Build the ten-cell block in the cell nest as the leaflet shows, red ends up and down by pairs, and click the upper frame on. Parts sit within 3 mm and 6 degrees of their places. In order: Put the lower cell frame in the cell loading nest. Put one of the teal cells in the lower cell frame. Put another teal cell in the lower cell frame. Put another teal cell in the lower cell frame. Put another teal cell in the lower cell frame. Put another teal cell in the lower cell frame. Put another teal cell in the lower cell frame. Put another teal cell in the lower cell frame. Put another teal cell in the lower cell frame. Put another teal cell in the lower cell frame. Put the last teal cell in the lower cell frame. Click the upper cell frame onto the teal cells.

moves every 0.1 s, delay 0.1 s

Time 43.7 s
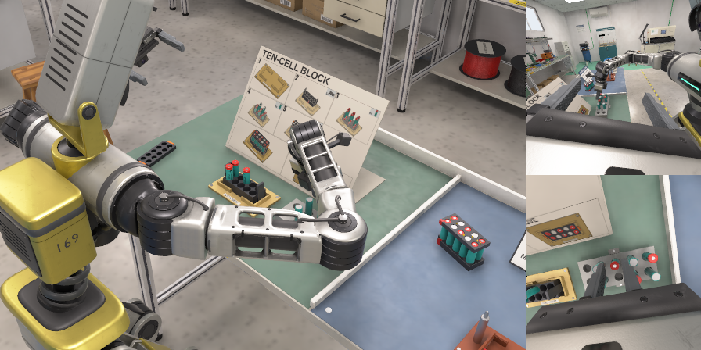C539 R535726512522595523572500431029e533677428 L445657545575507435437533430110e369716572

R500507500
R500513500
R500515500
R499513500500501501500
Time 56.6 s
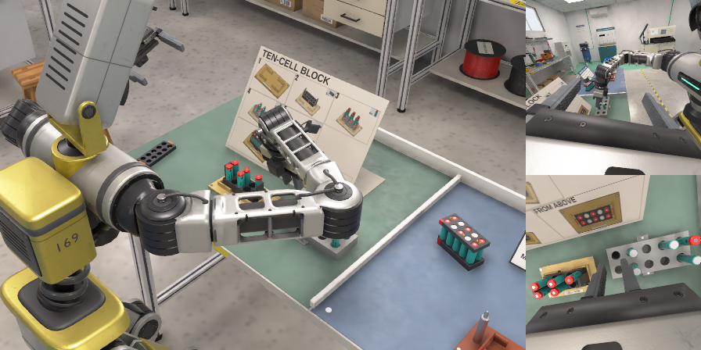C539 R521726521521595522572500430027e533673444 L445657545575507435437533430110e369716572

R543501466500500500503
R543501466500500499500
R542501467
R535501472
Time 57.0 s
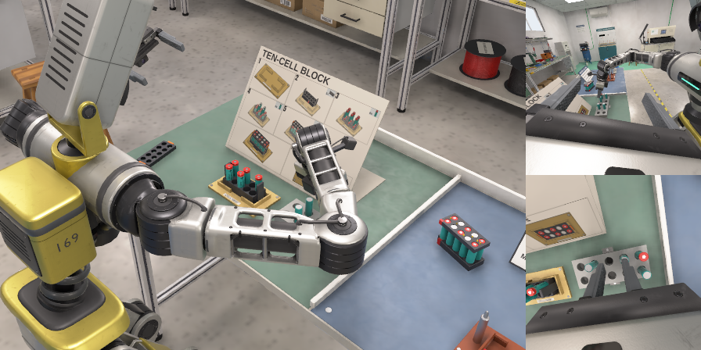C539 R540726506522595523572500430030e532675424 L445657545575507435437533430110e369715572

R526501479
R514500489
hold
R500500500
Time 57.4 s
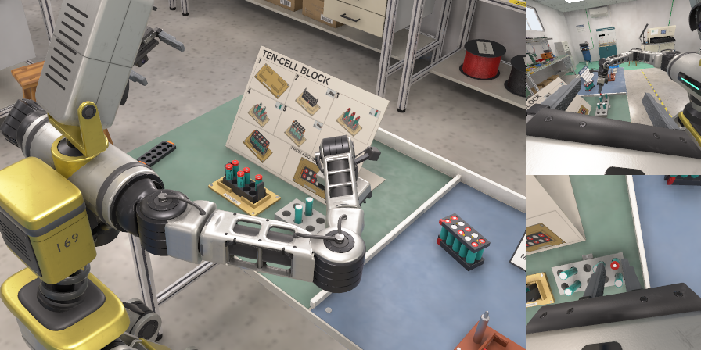C539 R549726499522595523572500430030e530675415 L445657545575507435437533430110e369715572

hold
R500502500
R500507500
R500513500
R500515500e500501499
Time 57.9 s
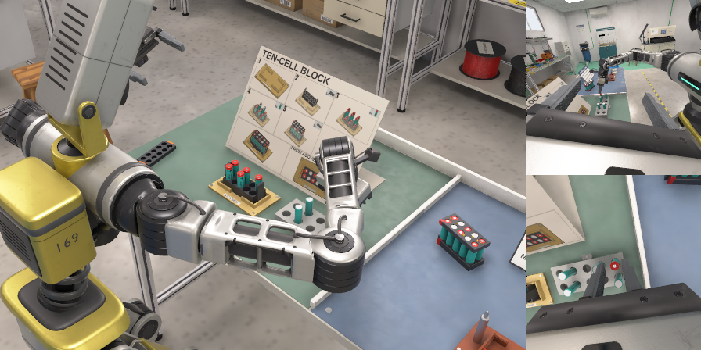C539 R549728499522595522572500430030e530675415 L445657545575507435437533430110e369715572

R500514500501501500500
R500508500
hold
hold
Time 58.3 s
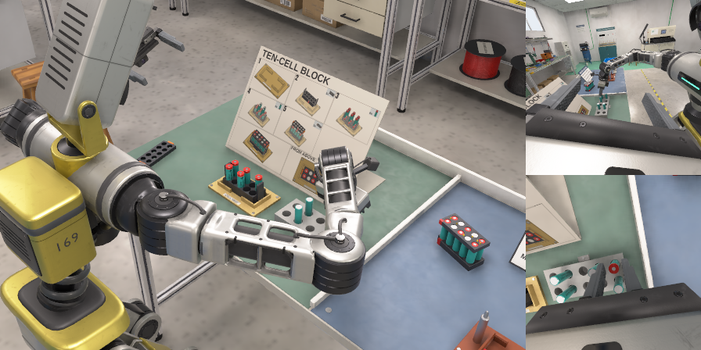C539 R549733499522595523571500430030e530676415 L445657545575507435437533430110e369715572

R500499500500500500470
hold
hold
hold
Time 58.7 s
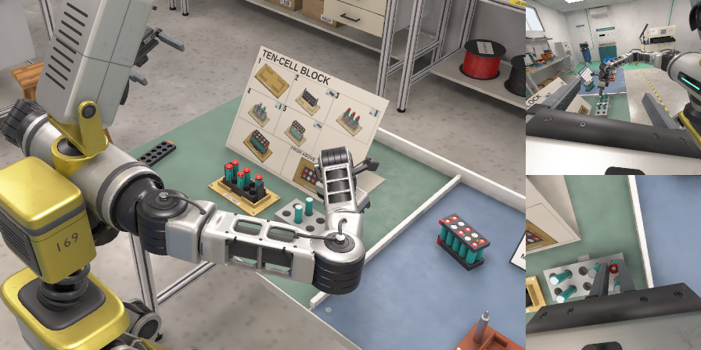C539 R549733499522595523571500430017e530676415 L445657545575507435437533430110e369715572

R500498500
R500487500
R500474500
R500462500
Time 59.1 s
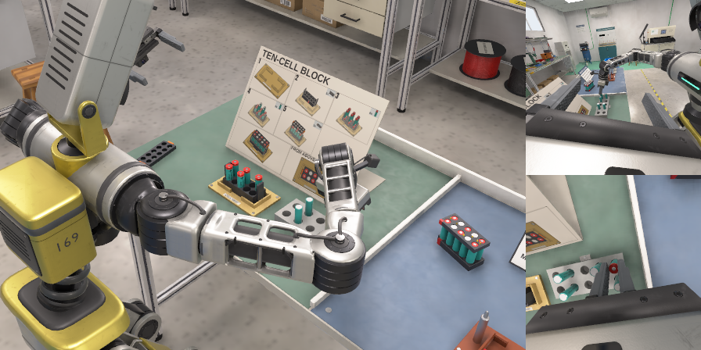C539 R549729499522595523571500430017e530676414 L445657545575507435437533430110e369715572

R498457502
R490463507
R481474513
R471487520e504490519
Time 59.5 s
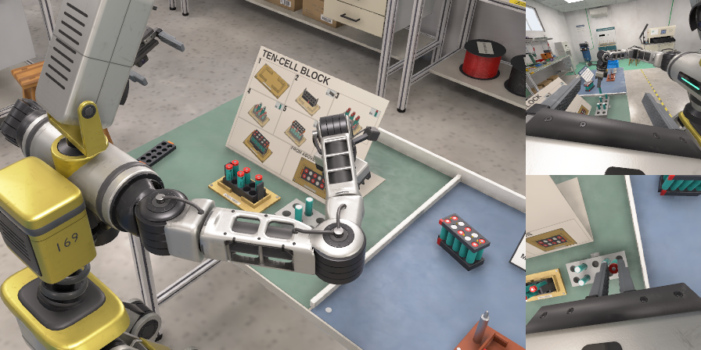C539 R545712502522595523571500430017e531671418 L445657545575507435437533430110e369715572

R463496525e505493525
R459500527e505497531
R458501528e503495537
R458501528
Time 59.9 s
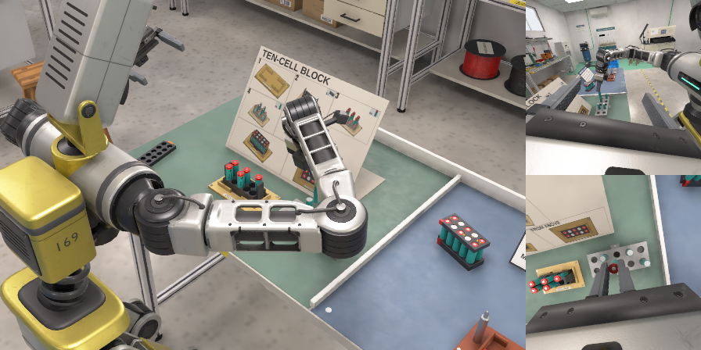C539 R530711512523595523571500430017e532669427 L445657545575507435437533430110e369715572

R458501528
R457501528
R458501528
R464500525
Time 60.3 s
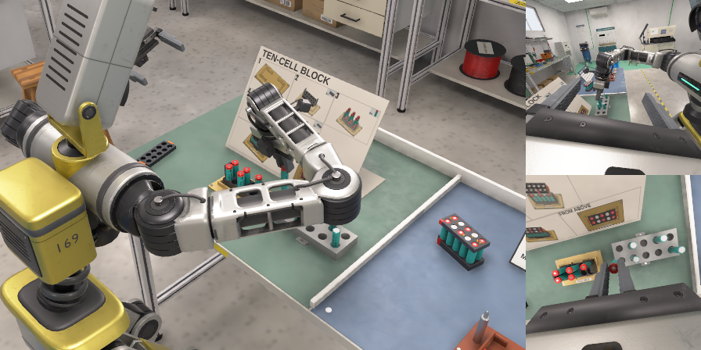C539 R511711524523595523571500430017e532667445 L445657545575507435437533430110e369715572

R470500521
R476501516
R481502512
R485504510
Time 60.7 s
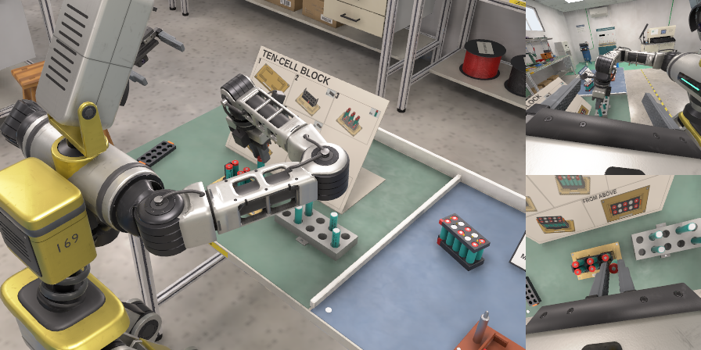C539 R499711533523595523571500430017e528666460 L445657545575507435437533430110e369715572

R488506508500499500500
R493505505
hold
hold
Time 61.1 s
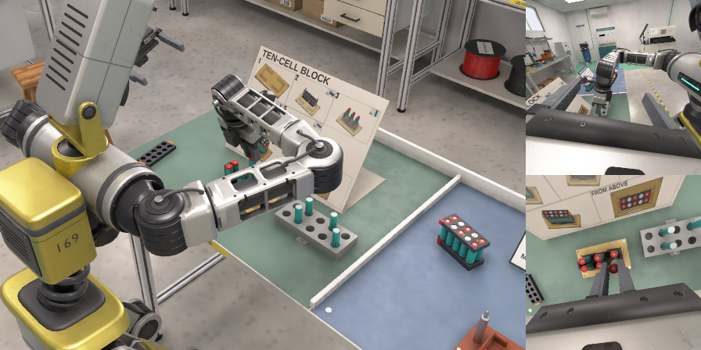C539 R494713535522595523572500430017e526666466 L445657545575507435437533430110e369715572

hold
R500510499
R500520499
R500525500e501510500
R500524500e500509501
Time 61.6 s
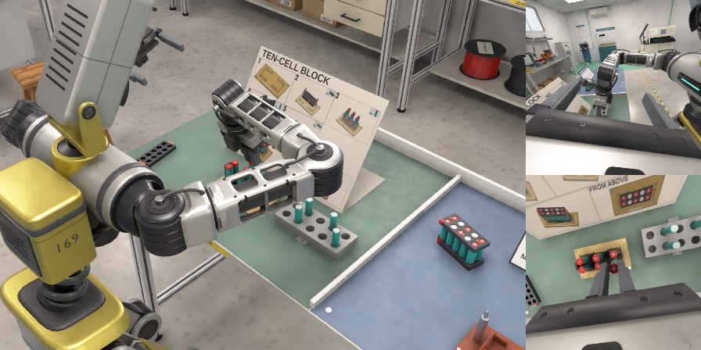C539 R494718535522595523572500430017e526669466 L445657545575507435437533430110e369716572

R499520500e500509501
R500517500e499508502
R500516500
R500515500500500500510
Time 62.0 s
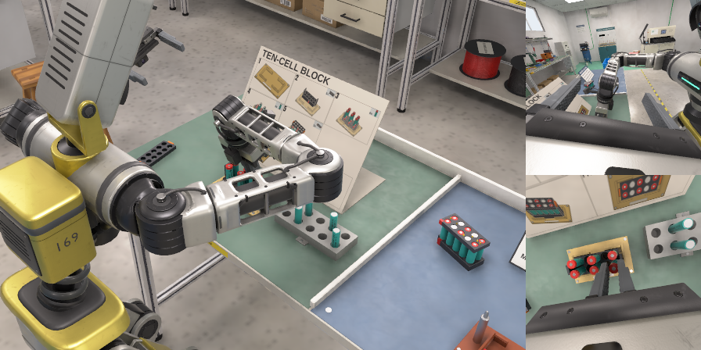C539 R494728535522595523572500430017e526673466 L445657545575507435437533430110e368715572

R500509499
hold
R500500500
hold
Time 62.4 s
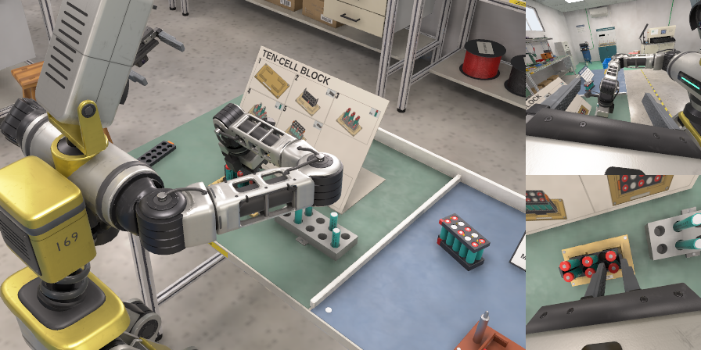C539 R494731535522595523572500430027e527675466 L445657545575507435437533430110e368715572

hold
R501490499
R503481497
R512483490
R522493482
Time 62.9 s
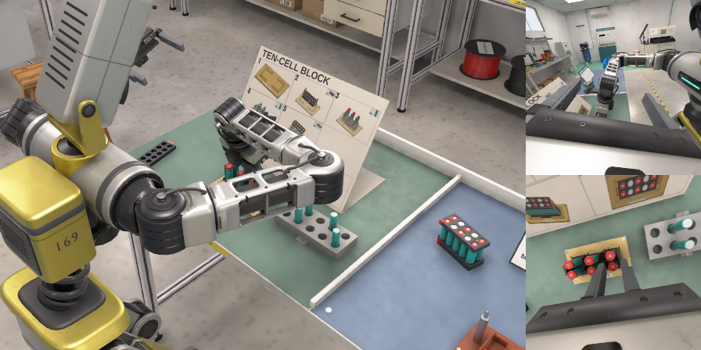C539 R497726533523595523572500430027e528672463 L445657546575507435437533430110e368715572

R531499475499500501500
R536501470499500501503
R538502468
R538502468
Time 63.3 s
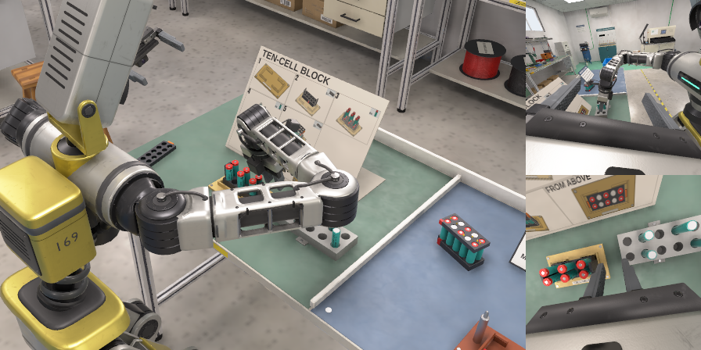C539 R510725523522595522572500430030e532672450 L445657545575507435437533430110e368715572

R531502474499500501500
R522502481
R512501490
hold
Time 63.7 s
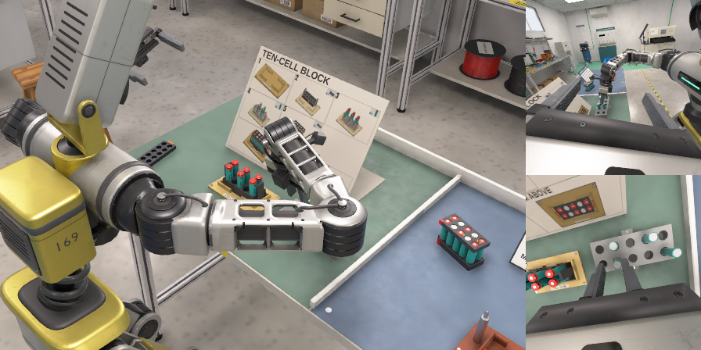C539 R522726512521595522572500430030e533673433 L445657545575507435437533430110e368715572

hold
hold
R500507500e501500501
R500513500e500502502
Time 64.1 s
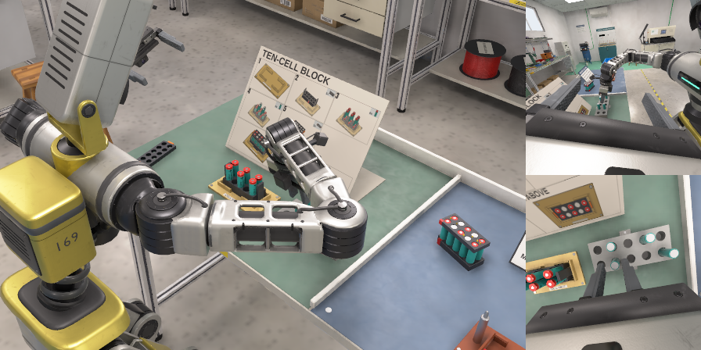C539 R522726512521595521572500430030e533674432 L445657545575507435437533430110e368715572

R500515500500500499500e500504501
R500514500
R500508500
hold
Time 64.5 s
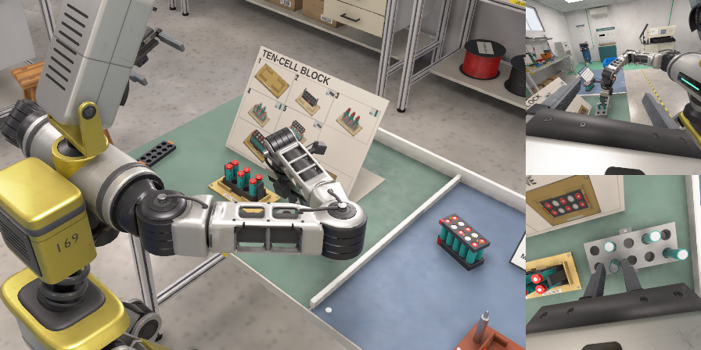C539 R522733512522595521572499430030e533675432 L445657545575507435437533430110e369715572

hold
R500500500500500500470
hold
hold
hold
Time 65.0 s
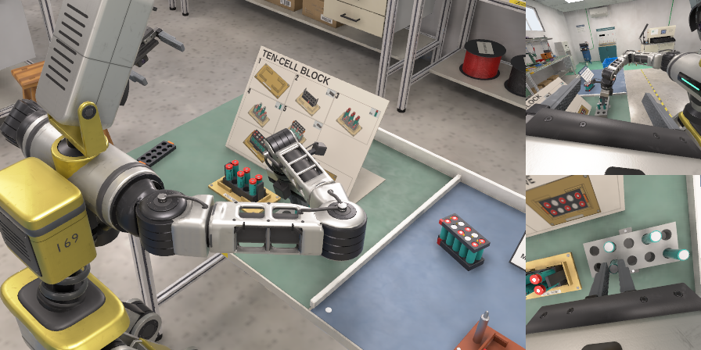C539 R522733512522595521572499430017e533675432 L445657545575507435437533430110e369715572

R500498500
R500488500
R500475501
R500463500
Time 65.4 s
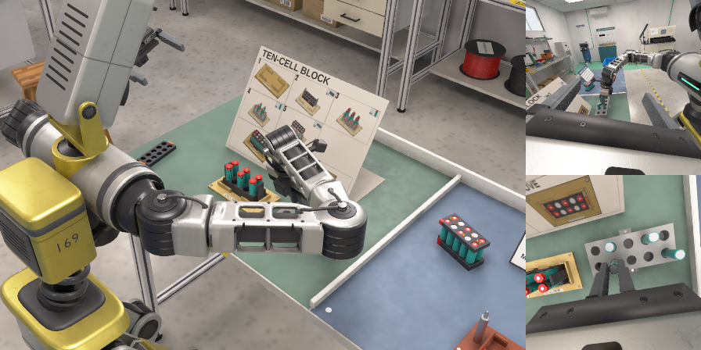C539 R522729512522595521572499430017e533674432 L445657545575507435437533430110e369715572

R498457501
R493462507
R486473516
R478486525e498488533
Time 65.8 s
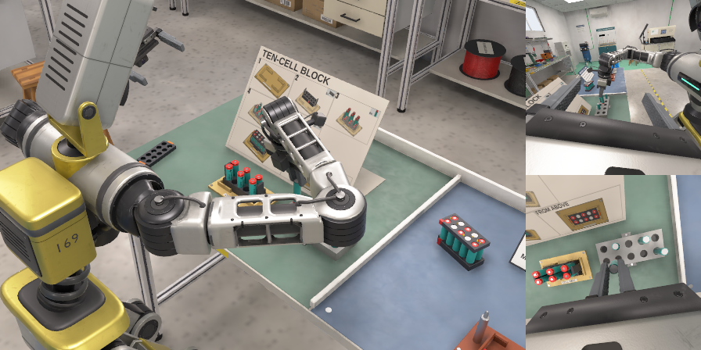C539 R519712515521595521572499430017e533667437 L445657545575507435437533430110e369715572

R471496531e496491540
R468500535e492493546
R467501537
R466501537
